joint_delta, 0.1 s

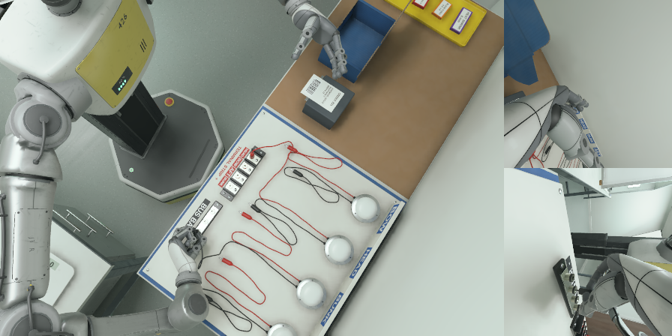R joints 56 79 -96 91 -28 76 -18, 432 -296 53, 13 78 -61, -99 17 1, 0, tips 19 44 122, 18 67 123, 7 49 68, -11 47 60. L joints 11 42 9 125 -110 49 -82, 546 187 329, 30 -95 9, -90 -25 35, 104, tips 9 10 133, 25 -112 135, 6 -113 135, -11 -113 131. Torso joints 766. Base. Camera 568 -260 1093, -7 19 -98, 90 43 2

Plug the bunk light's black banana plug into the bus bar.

R500500500500500499500500t500514494i503487494m500500501r500499500 B500500500
